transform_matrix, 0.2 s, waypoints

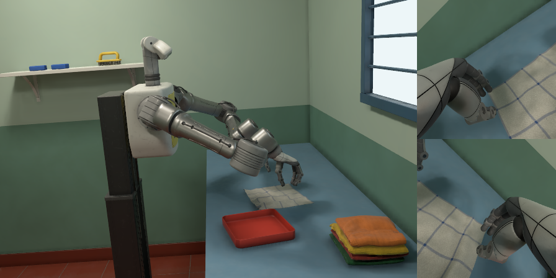R 593 -49 898, 0 0 -100, 98 22 0, 30, tips 15 28 134, 25 73 136, 7 74 135, -11 74 131. L 566 157 896, 1 1 -100, -99 -17 -1, 30, tips 15 -27 134, 25 -73 136, 6 -73 135, -11 -74 131. Base. Camera 297 -1704 1482, -2 98 -22, 100 0 -7
right matrix: -0.219 0.976 -0.001 0.593 0.976 0.219 0.001 -0.049 0.001 -0.001 -1.000 0.898; gripper: 0.030; thumb: 0.015 0.028 0.134; index: 0.025 0.073 0.136; middle: 0.007 0.074 0.135; ring: -0.011 0.074 0.131
left matrix: 0.170 -0.985 0.005 0.566 -0.985 -0.170 0.008 0.157 -0.007 -0.006 -1.000 0.896; gripper: 0.030; thumb: 0.015 -0.027 0.134; index: 0.025 -0.073 0.136; middle: 0.006 -0.073 0.135; ring: -0.011 -0.074 0.131
base: 0.000 0.000 0.000

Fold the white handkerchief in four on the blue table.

right matrix: -0.176 0.984 0.001 0.640 0.984 0.176 0.000 -0.049 0.000 0.000 -1.000 0.876; gripper: 0.029; index: 0.025 0.074 0.136; middle: 0.007 0.073 0.135
left matrix: 0.187 -0.982 0.012 0.602 -0.982 -0.187 0.009 0.168 -0.006 -0.014 -1.000 0.875; thumb: 0.014 -0.027 0.134; index: 0.025 -0.074 0.136
base: 0.000 0.001 0.000
